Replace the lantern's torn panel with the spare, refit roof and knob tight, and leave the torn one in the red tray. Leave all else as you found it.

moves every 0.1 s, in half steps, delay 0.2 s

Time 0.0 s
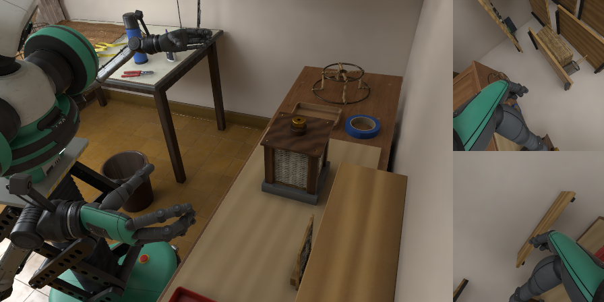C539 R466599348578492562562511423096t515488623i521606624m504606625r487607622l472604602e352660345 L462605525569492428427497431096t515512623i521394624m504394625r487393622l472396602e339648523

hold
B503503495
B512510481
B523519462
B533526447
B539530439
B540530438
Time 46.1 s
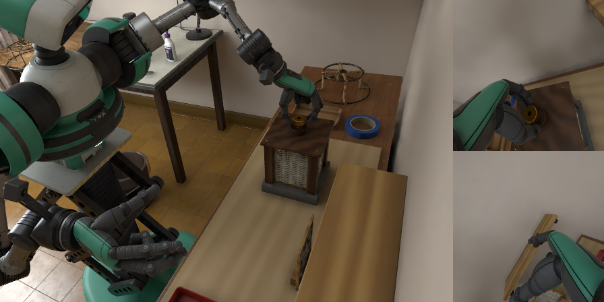C539 R467599333591492540540511409096t515488623i523606624m506606625r490540567l478539560e356660359 L534629434500600501401500510040t515481624i524426625m506426625r490460565l479460559e478569513

L501500502497604500500t500496500i500504500m500504500e492532535
L503500500497596500500m500501500
L503498500497564500500t501497499i499500500m500502499l500500499
L500498500498530501500t501491497i500502499m500505498r500500497l501499498
Lt501484495i499506498m500508497l501500497
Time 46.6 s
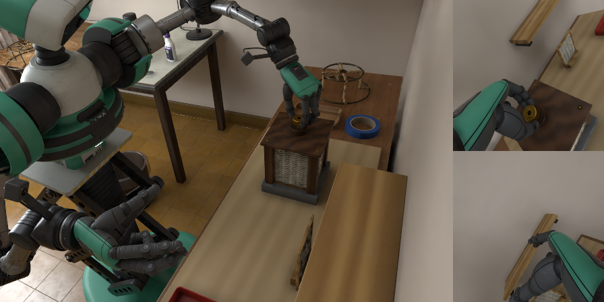C539 R467599333592492539540511409096t515488623i523606624m506606625r490540567l478539560e356660359 L534629434501600501446500584028t515475625i524432625m506431626r490460566l479461560e475577525

L500498500498498501500t500483495r500500497l501500497
L500498500500466500500i499507499m500509497r500500497
L502498499500430500500r500500497l501500497
L502498499500406500500r500500497
L503498500498396501500m499509497r500500497l500500498
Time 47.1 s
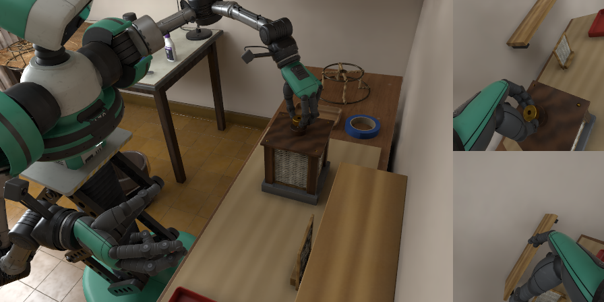C539 R467599333592492539540511409096t515488623i523606624m506606625r490540567l478539560e356660359 L534629434500600500439500580025t515472624i523433625m507432625r490460562l479461556e475578525

L503498500498392501500r500500497l500500498
L503498500500386500500
L503500500500382500500
L503500500500380500500r499499499l500499499
L501500502501382502500e519484388
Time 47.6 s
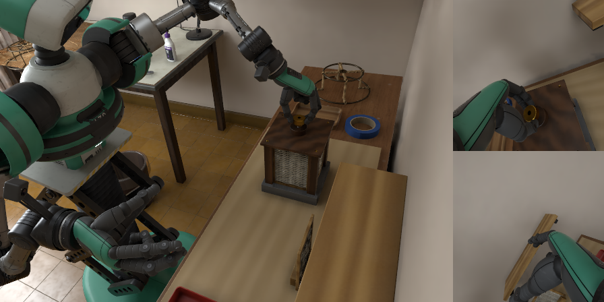C539 R467599333592492539540511409096t515488623i523606624m506606625r490540567l478539560e356660359 L534629433499600499400499501024t515473624i523434625m506433625r491460558l479461553e477571516

L500500500501382502500e511486384
L500500500501382502500t500483495r500499499l500499499
L500500500502382503500
L498500501501398504500e500520400
L498498501500438503500r500498499l500499499
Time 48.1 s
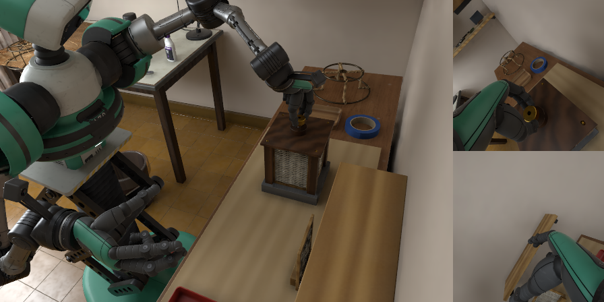C539 R467599333592492539540511409096t515488623i523606624m506606625r490540567l478539560e356660360 L534629433501600499447500415024t515473624i523434625m506433625r490459557l478459552e481569490

L498494501501474502500
L498492501501492502500
L498488501500496500500
L497482500500496500500
L497480500500496500500e494484492
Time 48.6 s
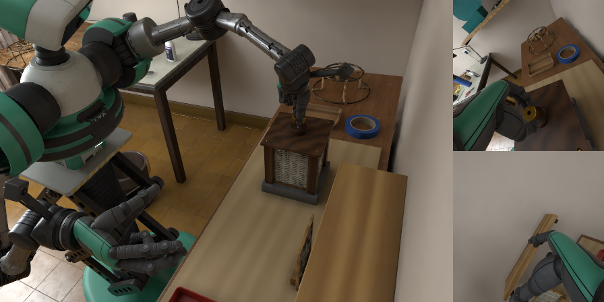C539 R467599333592492539540511409096t515488623i523606624m506606625r490540567l478539560e356660359 L535628434500600500484500401024t514473624i523434625m506433625r490457556l478458550e481571477

L499486498
hold
hold
hold
L501490507500502500500
L501480514500508500500
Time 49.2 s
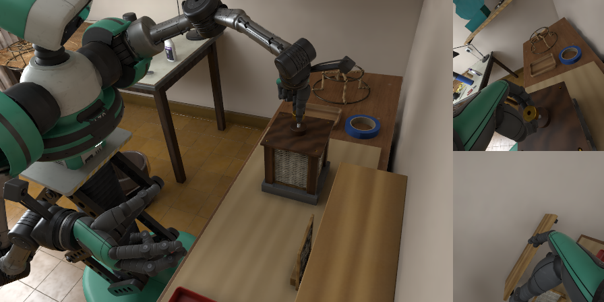C539 R467599333592492539540511409096t515488623i523606624m506606625r490540567l478539560e356660359 L534625433500600500486500401024t514473624i523434625m506433625r490457556l478458550e480569476

L502482532500520500500
L504494547500532500500
L508502558500538500500
L507504561500540500500
L506506559500540500500
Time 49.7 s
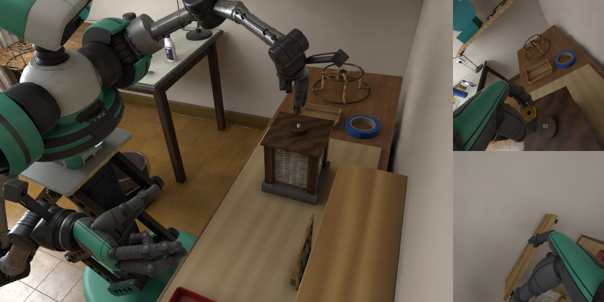C539 R467599333591492540540511409096t515488623i523606624m506606625r490540567l478539560e356660359 L535622440500600500470500405024t514473624i523434625m506433625r490457556l478458550e480566484

L506504559502540499500e486492585
L508504558502540499500e482496583
L508504558500540500500e481502582
L508508558500540500500e477510584
L506508556500540500500
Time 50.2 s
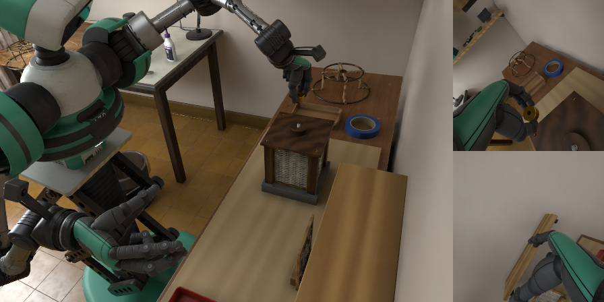C539 R467599333591492540540511409096t515488623i523606624m506606625r490540567l478539560e356660359 L537624455500600500439500421024t514473624i523434625m506433625r490457556l478458550e478565506

L505512555500540500500
L504512550500538500500e475544578
L506516546500538497500e473544572
L505520542502538499500
L505526539502538499500t502484496i499506498m500508497
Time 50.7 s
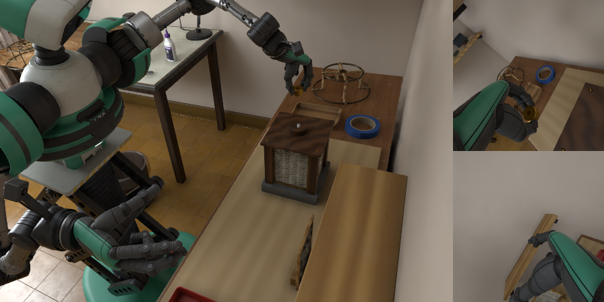C539 R467599333591492540540511409096t515488623i523606624m506606625r490540567l478539560e356660359 L538627469500600500416500446024t514473624i523434625m506433625r490457556l478458550e472570526

L503534536500538500500
L506554536500536500500e470556552
L506576536500536500500e471556544
L505598526500534500500
L504606512499534498500
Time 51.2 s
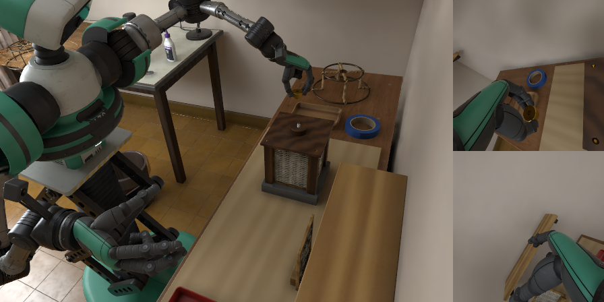C539 R467599333591492540540511409096t515488623i523606624m506606625r490540567l478539560e356660360 L540637478500600501403500477024t515472624i523433625m506433625r490457556l478458550e465581540

L502610503499532498500
L501610502500532500500
L500596500500530500500e500530500
L500580497499524498500
L502556499499516498500
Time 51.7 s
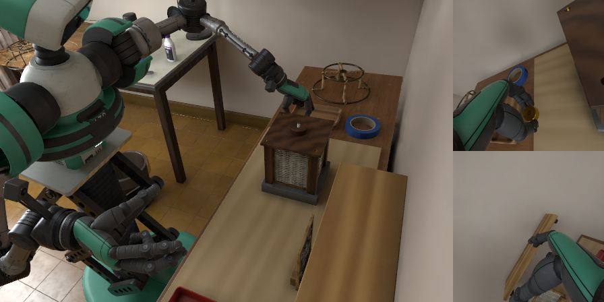C539 R467599333592492539540511409096t515488623i523606624m506606625r490540567l478539560e356660359 L540664481500600501400499506024t515472624i523433625m506433625r490457556l478458550e461590545

L500538497499510498500
L500526500
L500524500
L500522500
L500520500
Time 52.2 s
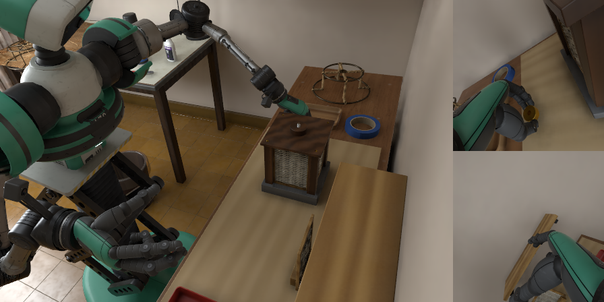C539 R467599333592492539540511409096t515488623i523606624m506606625r490540567l478539560e356660359 L540676481500600500402500517024t515472624i523433625m506433625r490457556l478458550e463594544

L500512500
hold
hold
hold
Lt500488497i500505498m500506498
Lt500496499i500502499m500502499
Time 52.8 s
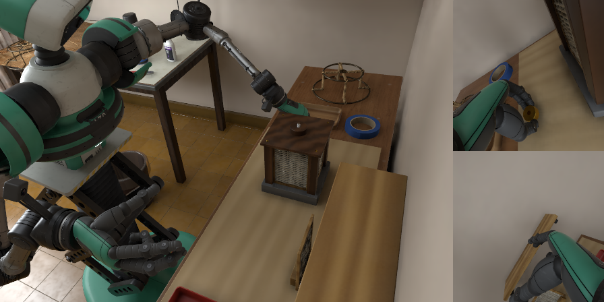C539 R467599333592492539540511409096t515488623i523606624m506606625r490540567l478539560e356660359 L540679481501600500401501517024t515472624i523434625m506433625r490457556l478458550e464595543

Lt500501500i500499500m500499500
L500498500t500501500i500499500m500499500
L499486498t500502500i500498500m500498500
L499468498t500501500i500499500m500499500
L498438501t500503500i500497500m500497500
L498416504t500509500i500490501m500492500r500501502l500501501
L497396500t500513500i500487501m500488500r500502506l501502505
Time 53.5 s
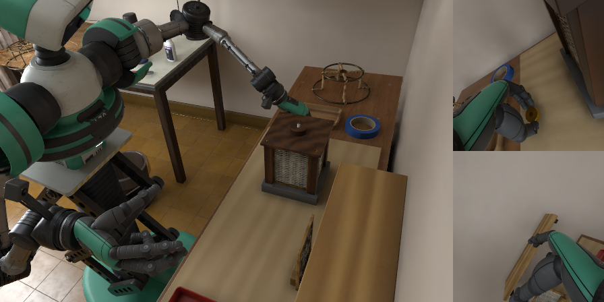C539 R467599333592492539540511409096t515488623i523606624m506606625r490540567l478539560e356660359 L540675481500600500401500517029t515475624i523431624m506430625r490457556l478458550e463594544

L497388500r500502504l500502504
L498384501i500496500r500503504l501501506
L497384500r500502504e493482508
L497384492l501500504e502476499
L495386478501502502500l500500502e510472487
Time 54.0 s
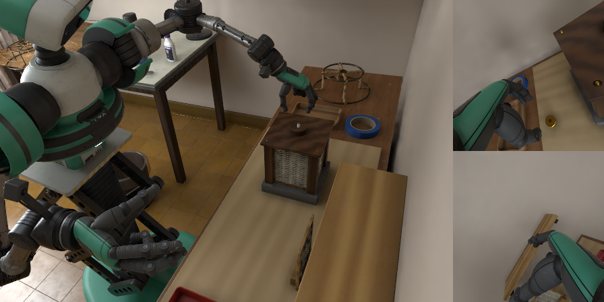C539 R467599333591492539540511409096t515488623i523606624m506606625r490540567l478539560e356660359 L540649481501600500401501517055t515488624i523418625m506418625r490460562l479461557e458592548

L493402452501504502500r500499501e524468476
L492422425501508502500r500499501e535464464
L490452403500512500500r500499501e542462454
L488476392500514500500r500500501e547462443
L486494386500514500500
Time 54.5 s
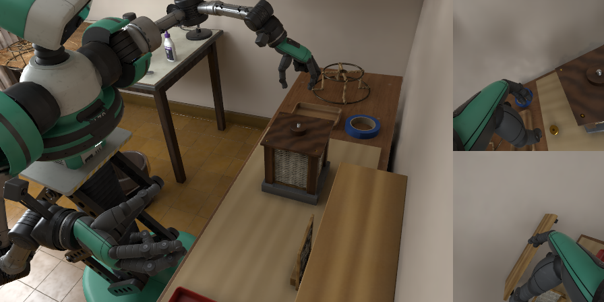C539 R467599333592492539540511409096t515488623i523606624m506606625r490540567l478539560e356660360 L539625470500600500402500520056t515489624i523418625m506418625r490460565l479461559e462585544

L486504386500512500500
L488508392498510501500
L490506403498510501500
L491504428499508498500e523484451
L493502452499506498500
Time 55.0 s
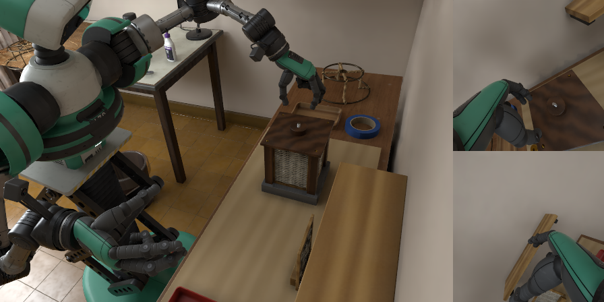C539 R467599333592492539540511409096t515488623i523606624m506606625r490540567l478539560e356660360 L536624442500600500405499531056t515489624i523418625m506418625r490460566l479461559e473577528

L497498477
hold
hold
hold
L498510501
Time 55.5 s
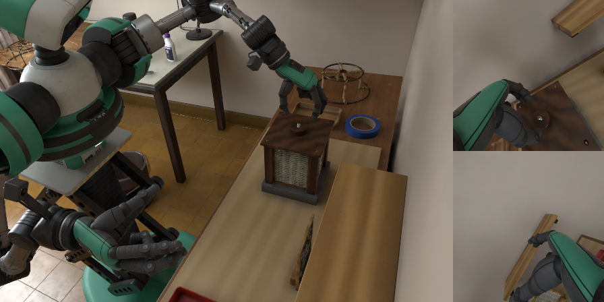C539 R467599333592492539540511409096t515488623i523606624m506606625r490540567l478539560e356660360 L535625433500600500406500534056t515489624i523418625m506418625r490460566l479461559e477575520

L496520501
L494528502
L496528501
L497530500
L499528498t500497500i500503500m500503500
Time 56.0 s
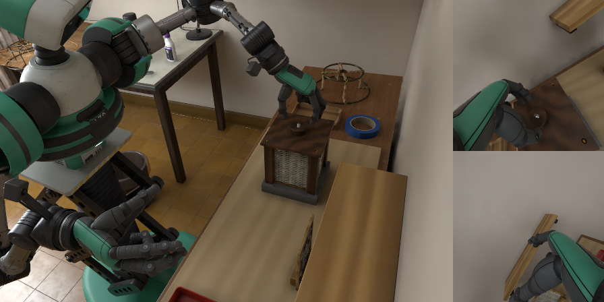C539 R467599333592492539540511409096t515488623i523606624m506606625r490540567l478539560e356660360 L534629434500600500406500534056t515489624i523418625m506418625r490460566l479461559e477576521

L500524500t500491500i500508500m500508500
L500520500t500498500i500501500m500501500
L500514500t501492500i500503500m500503500r500499499l500500499
Lt500497500i500504500m500504500r500500501l500500501
Ll500500501
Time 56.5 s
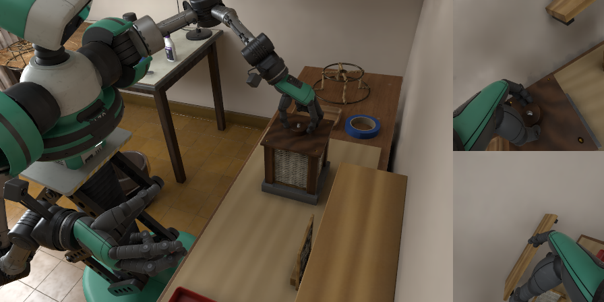C539 R467599333592492539540511409096t515488623i523606624m506606625r490540567l478539560e356660359 L534635433500600500406500534047t515484624i523422625m506422625r490460566l479461559e477579521

Lt500502500i500504500m500505500
Lt500496500i500502500m500501500r500500499l500500499
Lt501488498i500504499m500503499r500500497l500500497
Lt502480496i499507498m500506498l501500497
Lr500500497l501499497
Lt501482496i499510498m500510497r500500497
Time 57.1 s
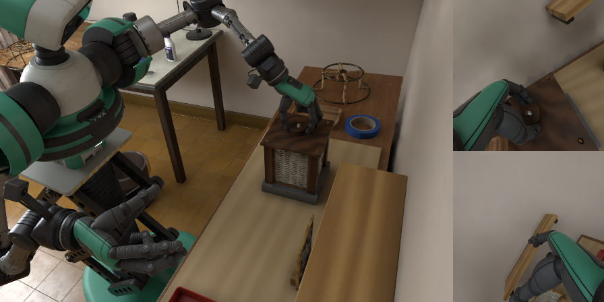C539 R467599333592492539540511409096t515488623i523606624m506606625r490540567l478539560e356660359 L534635433500600500406500534038t515480624i524427625m506426625r490460565l478461559e477579521

Lr500500497l500500498
Lt501483496r500500497l500500498
Lr500500497l500500498
hold
Lm500509498r499499498l500499498
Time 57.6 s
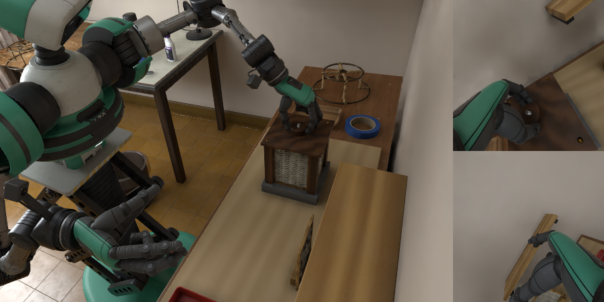C539 R467599333592492539540511409096t515488623i523606624m506606625r490540567l478539560e356660359 L534636433500600500406500534036t515478624i524428625m506427625r491460560l479460555e477579521

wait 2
R506502513497498502500t500505501i500491501m500494500 L499490498t501482496r500499499l500499498
R512506528492494506500t500511501i500486501m500489500 L499480498
R524510550487490510500t500511501i501487500m500488500 L500470500
R533514568483486514500t500513500i501489500m500488500 L498462501m500509497r500499499e496482498
R541518585478484517500t500512500i500488500m500488500 L498450501
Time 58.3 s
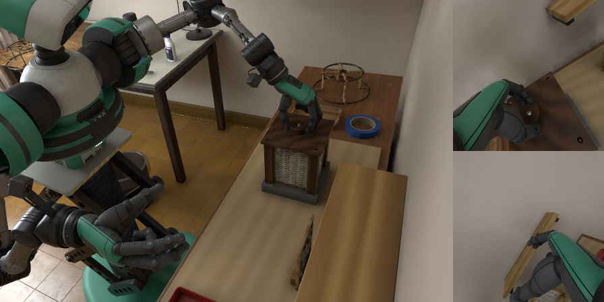C539 R468600336591494541542509410090t515493624i523596626m506600625r490540567l478539560e356660359 L534634433500600500406500534036t515478624i524428625m506427625r490459557l478458551e477579521

R546520594476482519500t500512500i500487500m500488500 L501442507
R547522598475482520500t500512500i500488500m500488500 L508450532
R548522600475480520500t500511500i500488500m500488500e555486477 L517468560
R549522601475480520500t500510500i500488500m500488500e566486481 L527484589
R549522601475480520500t500509500i500495500m500488500e576484486 L531492603
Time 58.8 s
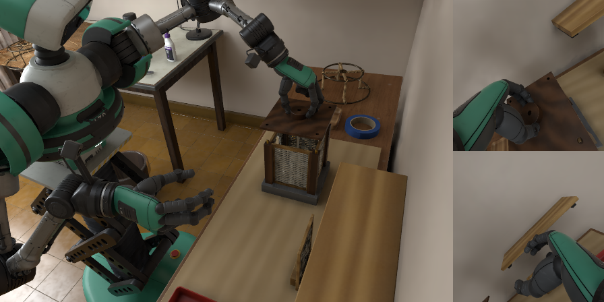C539 R479605357584515552553500415051t515512624i524577625m506581625r490540567l478539560e363657353 L534622435500600500406500534036t515479624i524428625m506427625r490458556l478458551e476575523

R550522598473482521500t500510500i500495500m500495500e581480489 L534498611
R550520598475480520500t500503500m500495500e587478497 L533498609
R548520600475480520500t500504500e592476506 L533498609
R549524601476480521500t500503499i500498499m500497499r500500499l501500499e594474515 L532498608
R549522601475482520500t501512497i499494498m500494498r500500497l501500498e594470522 L531498600
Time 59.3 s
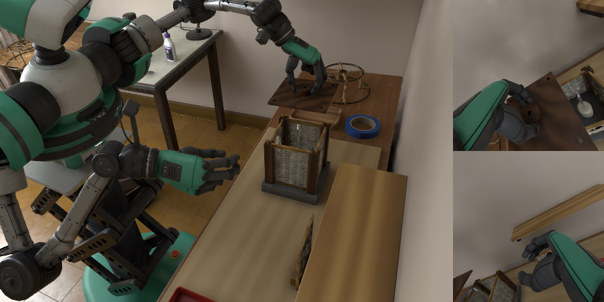C539 R491612382569541559567493426024t515526625i524565626m506567625r490540567l478539560e382653350 L542620460500600500406500534036t515479624i524428625m506427625r490458556l478458551e467580537

R551522600475482520500t500502500i500499500m500499500r500501500l501500500e593466531 L527496589
R549522601475480520500t500506499i499498500m500497499r500501499l500500499e593452524 L521498568
R549520604475480520500t499496501i500504501m500503501r500500501l500500501e593428508 L513496546
R551522603475480520500e591408499 L505498522
R551522600475482520500e589396509 L501498507
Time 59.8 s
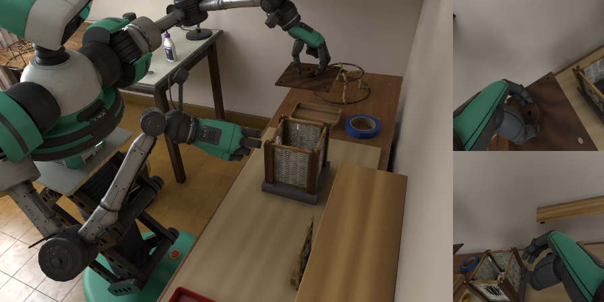C539 R503619408550565557580491440014t515533623i523561625m506562625r490540565l479539559e406645356 L549620484500600500406500534036t515479624i524428625m506427625r490458556l478458551e461585545

R547526595478482520500t500498501e580396518
R544528588481484518500e568400528
R539534571486488511500e551422529
R532532556e534442527
R524534540e519462518
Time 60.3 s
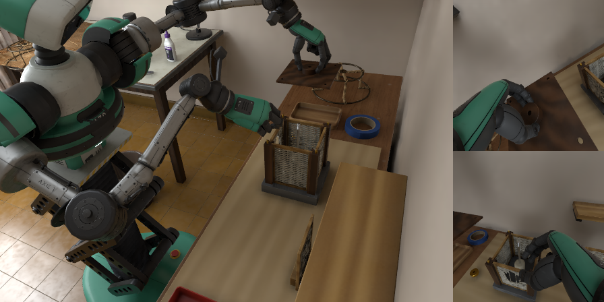C539 R514627432529583548589495455020t515529624i523564625m506564625r490540566l479539560e427621359 L550620486500600500406500534036t515479624i524428625m506427625r490458556l478458551e460586546

R517524528e513472513
R507514515503500500500e508484507
hold
R500498500
Lt502482496i499508499r500499500
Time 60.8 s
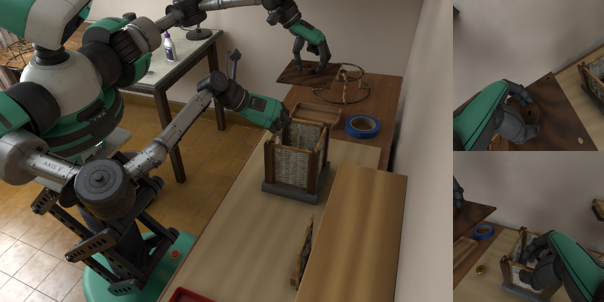C539 R520634441526585546590495458020t515529625i523564625m506564625r490540566l479539560e432611364 L550620486500600500406500534036t515479624i524428625m506427625r490458556l478458551e460586546

hold
R502504499
R505514496
R506522495500502500500 Lt502484497m500508498
R503526495 Lt502485497i499507499
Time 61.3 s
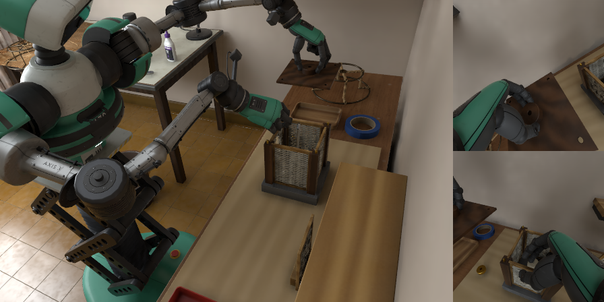C539 R520634441526585546590495458020t515529625i523564625m506564625r490540566l479539560e432611364 L550620486500600500406500534036t515479624i524428625m506427625r490457556l478458551e460586546

R502526499t500506500i500495500m500495500 Lm500507498
R500524500 Lt501486497
R500518500t500506500i500495500m500495500 Lt500486497
Rt500505500i500495500m500495500
Rt500505500i500495500m500495500 Lt500487498i499506499m500506498
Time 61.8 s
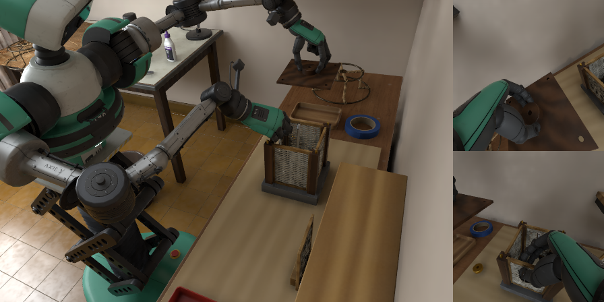C539 R521641441526585546590495457011t515534625i523560625m506560625r490540566l479539560e431613364 L550620486500600500406500534036t516479624i524427626m506427625r490457556l478458551e460586546

Rt500505500i500495500m500495500
Rt500501500i500496500m500499500
Rt500506498i500498499m500498499l500500499 Lt501488498
Rt501511496i499496498m500496497r500500498l500500498
Rt502515495i499495498m500494497r500500497l500500497 Lt500489498i499505499m500505499
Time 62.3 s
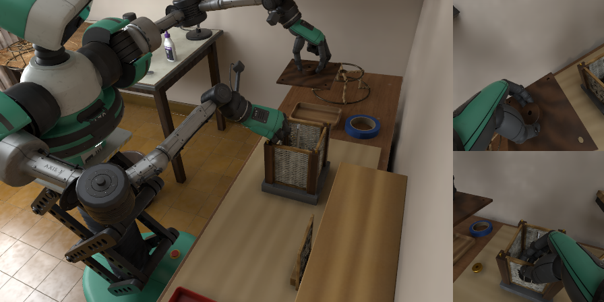C539 R521641441527585546590495457003t515537625i524555626m506556626r490540566l479539560e431614364 L550620486500600500406500534037t516479625i524427626m506427625r490457556l478458551e460586546

Rt501513495i499494498 Lt500490498
Rt501513495i498493497m499493497r500500497l501501497
Rr500500497 Li500505499m500505498
Rr500500497l501501498
R497490500i499494498m500494497r500500497l500500498 Lt501489498
